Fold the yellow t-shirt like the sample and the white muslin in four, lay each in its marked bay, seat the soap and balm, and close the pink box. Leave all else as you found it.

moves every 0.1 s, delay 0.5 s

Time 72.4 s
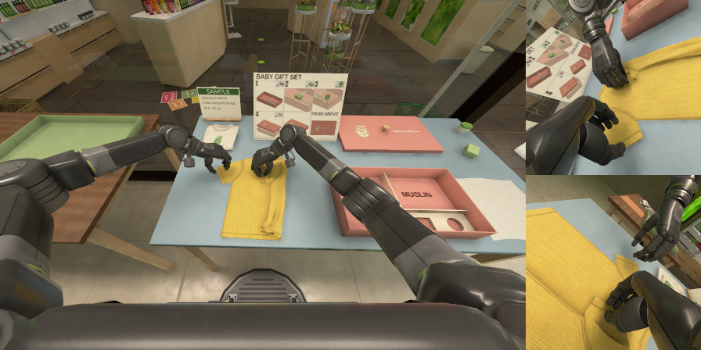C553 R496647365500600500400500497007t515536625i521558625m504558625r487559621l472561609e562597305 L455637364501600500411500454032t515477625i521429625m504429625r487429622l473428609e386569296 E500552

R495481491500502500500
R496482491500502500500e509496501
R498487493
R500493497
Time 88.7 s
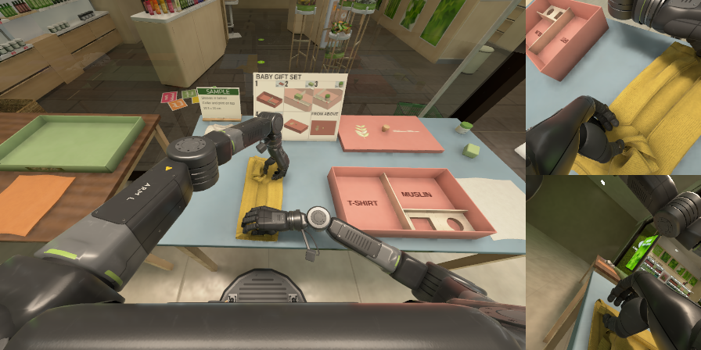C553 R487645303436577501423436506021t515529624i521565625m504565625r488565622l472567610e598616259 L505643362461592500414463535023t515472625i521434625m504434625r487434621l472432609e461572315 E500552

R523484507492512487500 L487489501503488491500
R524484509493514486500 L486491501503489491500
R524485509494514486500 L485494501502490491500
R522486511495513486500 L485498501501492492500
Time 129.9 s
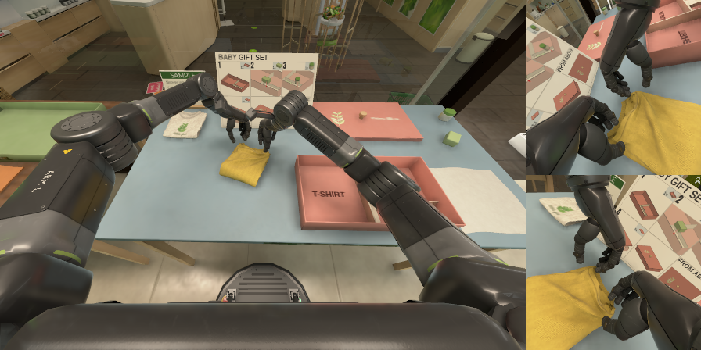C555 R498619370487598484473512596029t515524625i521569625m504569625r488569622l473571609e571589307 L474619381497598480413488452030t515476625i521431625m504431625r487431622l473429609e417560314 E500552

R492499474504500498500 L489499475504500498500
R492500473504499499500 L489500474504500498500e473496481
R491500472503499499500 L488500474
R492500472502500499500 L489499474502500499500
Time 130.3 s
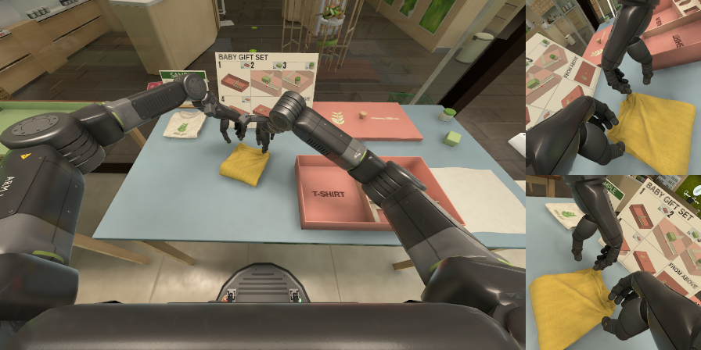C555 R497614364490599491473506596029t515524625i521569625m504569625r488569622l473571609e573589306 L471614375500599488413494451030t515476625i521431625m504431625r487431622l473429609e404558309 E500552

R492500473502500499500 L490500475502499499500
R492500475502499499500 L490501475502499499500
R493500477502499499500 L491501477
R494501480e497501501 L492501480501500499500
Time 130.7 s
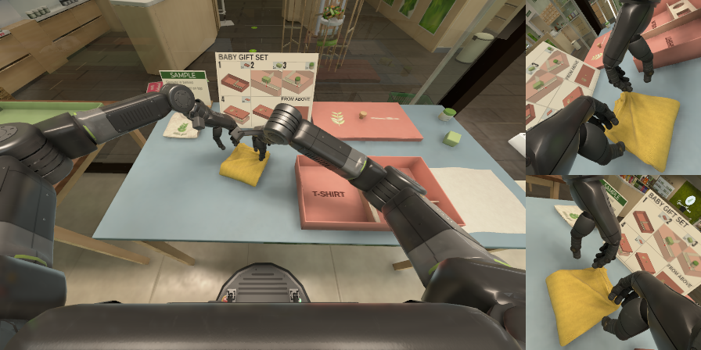C555 R494614355493600497473501596029t515524625i521569625m504569625r488569622l473571609e574591304 L466614366503600494413499450030t515476625i521431625m504431625r487431622l473429609e392558301 E500552

R496501486 L495501488
L498501495
hold
hold
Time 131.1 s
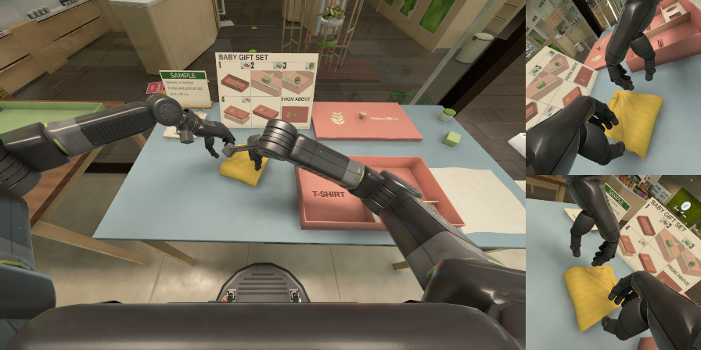C555 R491613344494600501472497596029t515524625i521569625m504569625r488569622l473571609e573594303 L462613355505600497414502450030t515476625i521431625m504431625r487431622l473429609e382557292 E500552

hold
hold
L500500499
hold
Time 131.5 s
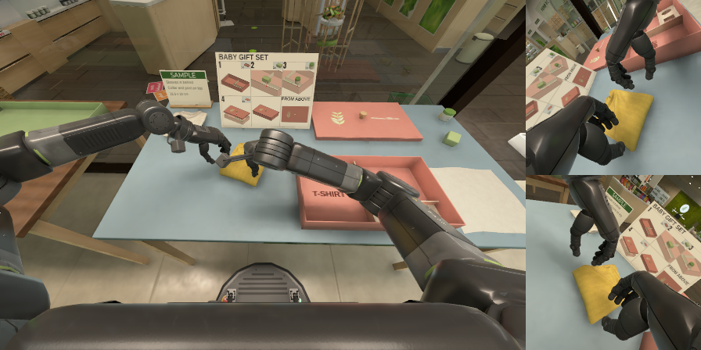C555 R489613339495600502472497596029t515524625i521569625m504569625r488569622l473571609e572594303 L460613351505600498414504450030t515476625i521431625m504431625r487431622l473429609e379557289 E500552

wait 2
R500506500t500496500i500505501m500505501r500505500l500505500 L501505500500499500500t500504500i500495500m500496500r500495500l500495500
R500511501500501500500 L501511500
R500517501500502500500i500504500 L502517500500498501500e502502502
R500519502500503500500m500501500 L502519501500497501500i500499500r500499500e503502503
R500521502500503500500t500499500 L503520501500497500500
R499522502500503500500 L503522501500497500500
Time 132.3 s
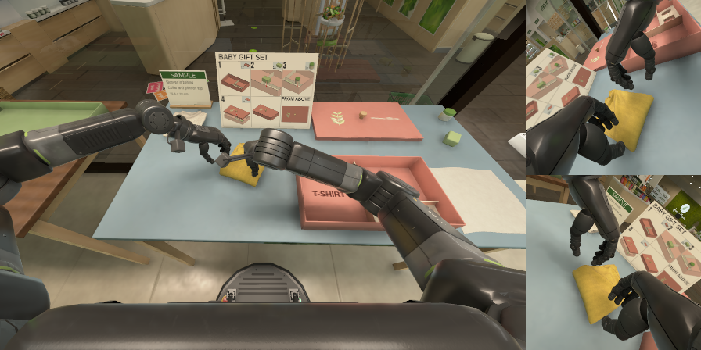C555 R489613339495600501472497596029t515524625i521569625m504569625r488569622l473571609e572594303 L460613351505600498414503450030t515476625i521431625m504431625r487431622l473429609e379557289 E500552

R499523502501503500500 L502523500501497500500
R499523502501503500500 L502523501501497500500
R499522502500503500500 L502521501500497500500
R499519502500503500500 L503520501
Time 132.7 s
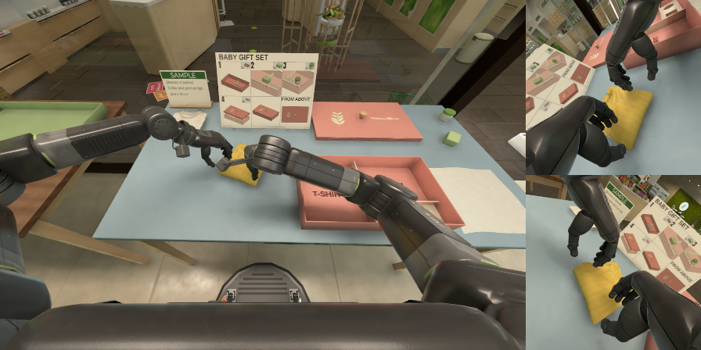C555 R489619340495600502474497597038t515521625i521573625m504574626r488574622l472576609e572597302 L460619351505600498415503447038t515479625i521426625m504427625r487426622l473424609e380558290 E500552

R499517502 L502517501500498501500
R500514501500502500500 L502515500
R501509500
L501504499500499500500
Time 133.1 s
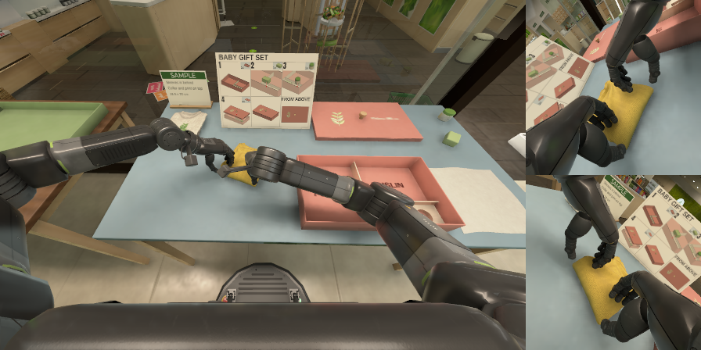C555 R488628341495600502479497598038t515520625i521574625m504574626r488574622l472576609e571601299 L461628352505600498418503443038t515480625i521426625m504427625r487426622l473424609e382562291 E500552

L500501500
Lm499499501
hold
hold
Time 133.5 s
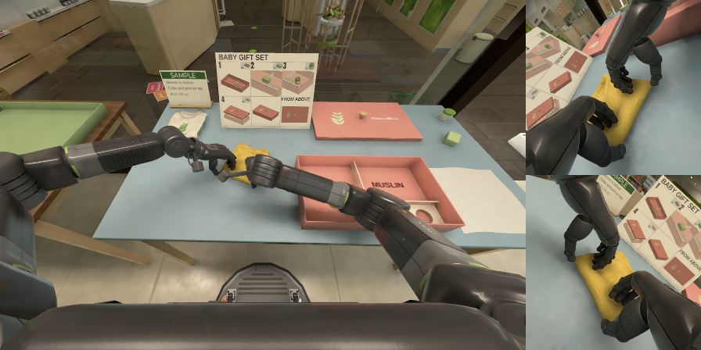C555 R488634342495600502482497598038t515520625i521574625m504574626r488574622l472576609e570603297 L462634352504600498419502442038t515480625i521426625m504427625r487426622l473424609e383565292 E500552

R500502500m500500499 Lm500499500
R501502500
R501502500
hold
Lm500499500
Rm499501501r499500499
Ri500499500
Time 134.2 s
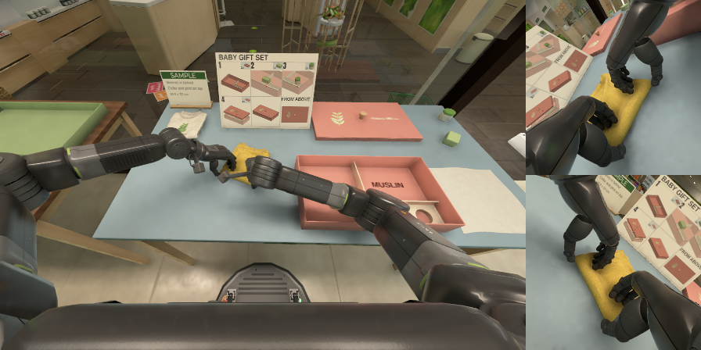C555 R488635342495600502482497598038t515520625i521574625m504573625r488574622l472576609e570603297 L462634352505600498419503441038t515480625i521426625m504427625r487426622l473424609e383565292 E500552

R501502500 L500502500
R501503500 L500503499
hold
R500503499m500500501r501500501 L501503499
R500503500i500500501 L501503500
R500504500 Lr500501500
Rm501500500 L500503500
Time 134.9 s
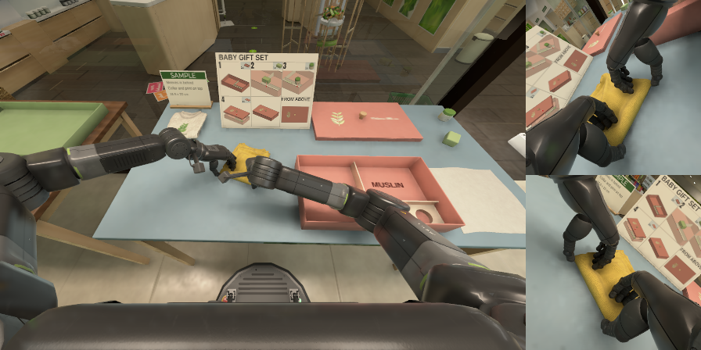C555 R488635342495600502482497598038t515520625i521573625m503574625r487574621l472576609e571604297 L462635353505600498419503441038t515480625i521426625m504426625r487426622l473424609e383565292 E500552

Ri500501500m501501500
L500504500i501500500m500498501
Rr499501500
R501504499i500502499
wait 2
Ri499501500 Lr501500500
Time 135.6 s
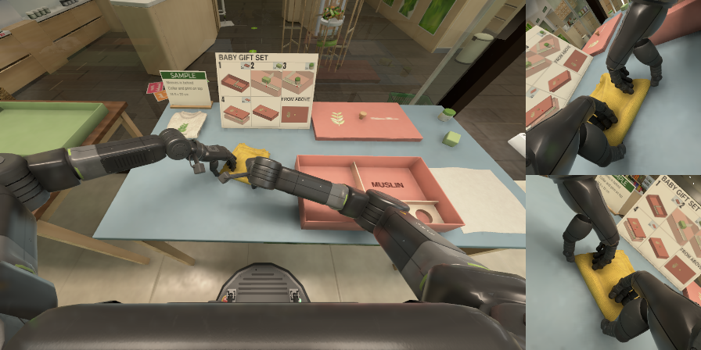C555 R488635342495600503482497598038t515520625i521573626m504573625r488574622l472576609e571604297 L462635353505600498419503441038t515480625i521427625m504427625r487426622l473424609e383565292 E500552

Rr500501499 Li499500500
Rt500503500i500499501m500498501r500497500l500496500 Lt500497500i499502500m500501501r500503500l500504500
Rt500505500i500497501m500496500r500495500l500494500 Lt500494500i500505500m500504500r499505500l500506500
Rt500505500i500496500m500495500 Lm500505500
R500504499t500505500i500494500m500495500r500495500l500495500 Lt500495500i500505500m500505500r500505500l500505500
R500504499t500505500i500494500m500495500r500495500l500495500 Lt500495500i500505500m500505500r500505500l500505500
Rt500505500i500495500m500495500r500495500l500495500 Lt500495500i500505500m500505500r500505500l500505500
Rt500505500i500493500m500495500r500495500l500495500 L500504498t500495500i500506500m500505500r500505500l500505500
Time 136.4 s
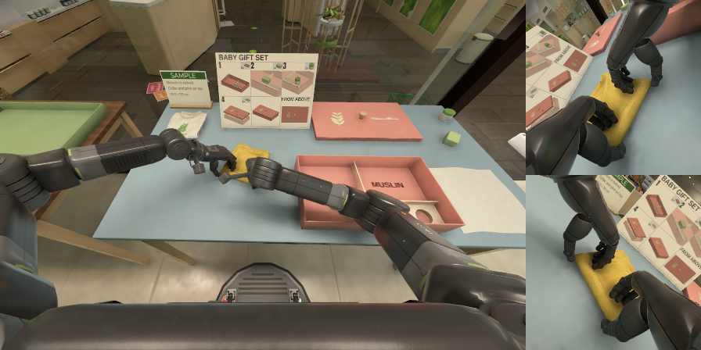C555 R488636342495600503482496598036t515522625i521573625m504573625r487573621l472574609e571604297 L462635353505600499419503441036t515478625i521428625m504428625r488428622l472426609e383565292 E500552

Rt500505500i500493500m500495500r500495500l500495500 Lt500495500i500506500m500505500r500505500l500504500
Rt500505500i500493500m500495500r500495500l500496500 Lt500495500i500507500m500505500r500505500l500505500
Rt500505500i500492499m500495500r500495500l500496500 Lt500494500i499508500m500505500r500506500l500504500
Rt500506500i500491499m500495500r500495500l500496500 Lt500494500i499509499m500505500r500506500l500504500
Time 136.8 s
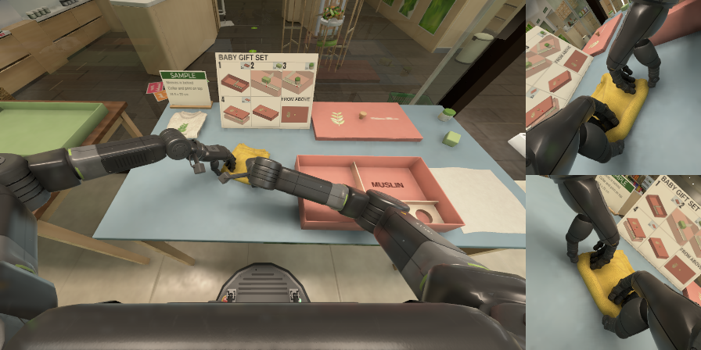C555 R488636343495600503482496598024t515528625i521568626m504568625r487566622l472566609e571604297 L462635353505600499419503441023t515471625i521433626m504433625r487435622l472434609e383565292 E500552

R501505498t500506500i500491499m500495500r500495500l500496500 Lt500493500i499510499m500506500r500506500l500504500
Rt500507499i500492499m500495500r500494500l500496500 Lt500492499i500504498m500506499r500506499l500505500
R501505498t500508499i500497499m499494500r500494500l500495500 L498505499t500490498m500506499r500507499l500505500
Rt499509499m499499500r500494500l501495500 Lt500494498m500507499r500506499l501505500
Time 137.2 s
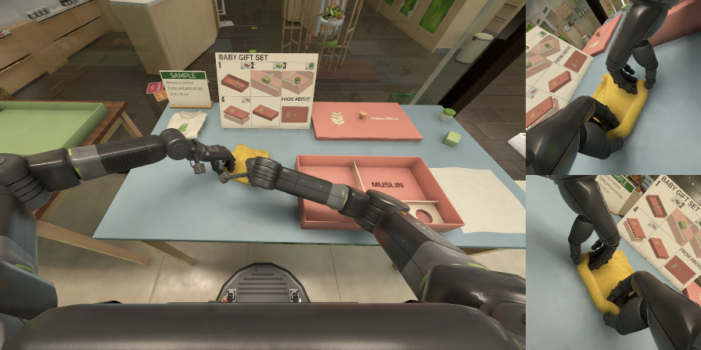C555 R488635343495600503482496598015t515533625i521562626m504564625r487560622l472561609e571604297 L462635353505600499419503441015t515467625i522437627m504437626r487440622l472439609e383565292 E500552

Rt500515495i499488496m500496498r500497500 Lt500489496i499509498m500503498r501503500l501502500
R501505498t502526489i498481494m501493496 Lt502478492i499516496m500506497
Rt504534483i498476491m501490496l500499500 L498504499t503468485i499521493m500508495
Lt504466483i498521491m500510495
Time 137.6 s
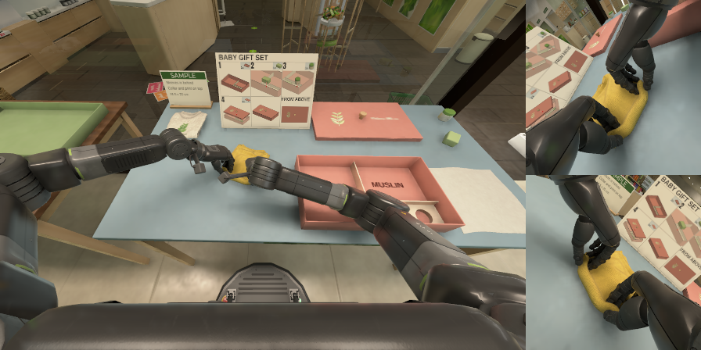C555 R488635343495600503482496598008t516536626i522558627m504560626r487554622l472556609e570604297 L462635353505600499419503441008t515463626i521440627m504442626r487446622l472445609e383565292 E500552

hold
R502504499m500491496r501498499 L499505499
Ri499476490 Li503521492
hold
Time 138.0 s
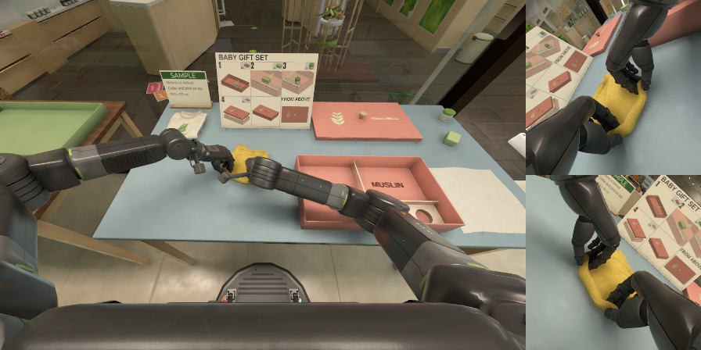C555 R488635343495600503482496598003t515540625i521558627m504559625r487551622l473552609e570604297 L462635353505600499419503441005t515461625i522441627m504442626r488449622l473448609e383565292 E500552

hold
R501505499
hold
hold
hold
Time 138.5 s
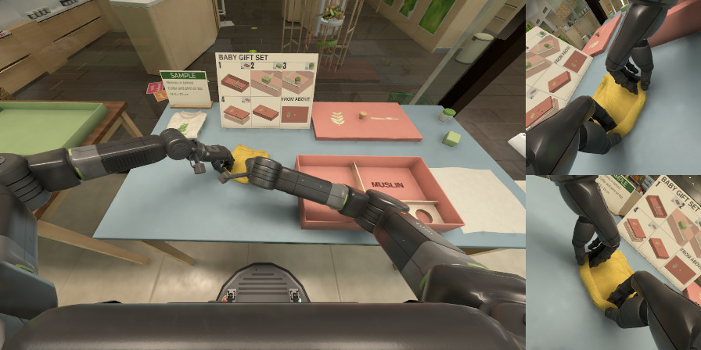C555 R488635343495600503482496598002t516540625i522558627m504558625r488550622l473551609e570604297 L462635353505600499419503441003t514460625i516442626m503442626r488449622l473448609e383565292 E500552

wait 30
R501499500 L499499500
R502494500 L499494501
R502489502 L499489502
R502486502 L500486503t505468484
R501483503499500499500 L502483503500499500500
R501481503 L502482503
R502480504500500499500 L502480504
R503479504 L502480504500499500500
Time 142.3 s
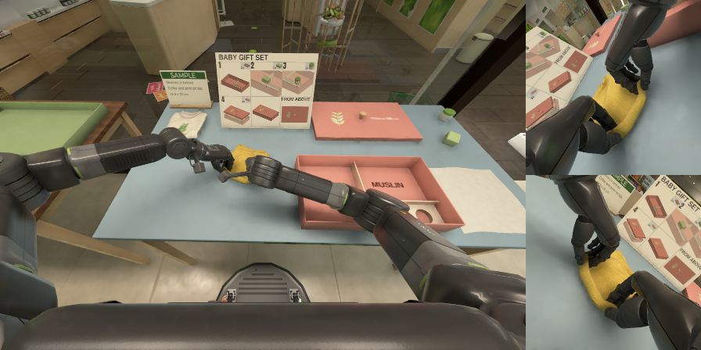C555 R488634342495600502482497598002t516540625i522557627m504558625r488550622l473551609e570603297 L462634352505600498419503441003t514460625i516441626m503442626r488449622l473448609e383565292 E500552

R503478505501499500500 L503479505501499500500
R503478506501499500500 L504478506501499500500
R504477507502498499500 L504477506502498499500
R504477507502498499500e502485510 L504477506502498499500
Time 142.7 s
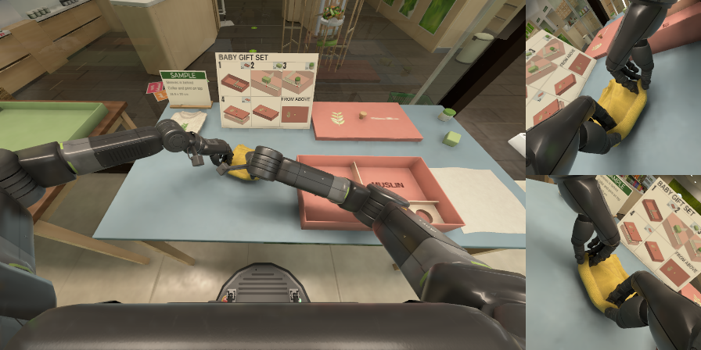C555 R489628344496600501482498598002t516540625i522557627m504558625r488549621l473551609e570601299 L463627354505600498420503440003t514460624i516441626m503442625r488449622l473448609e383562292 E500552

R505476507502498499500 L504477505502498499500e500486502
R505475507502498500500 L504475505502498500500e501486503
R506475507502497500500 L505474503502497500500e501487502
R507475507503497499500 L506474502503497500500
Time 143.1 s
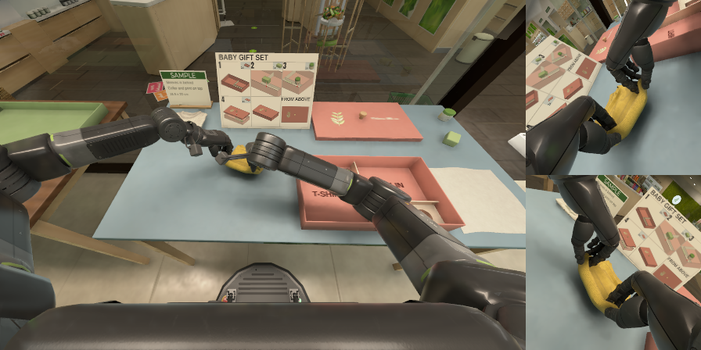C555 R490619346496600502481497598002t516540625i522557627m504558625r488549621l473551609e569597302 L463619356505600499420503440003t514460624i516441626m503442625r488449622l473448609e383559293 E500552

R508475507503496499500 L506474502503496499500
R508475507503495499500 L506475502503495499500
R508475508503495500500 L507475502503494499500
R508475507503494499500 L508475501503494500500
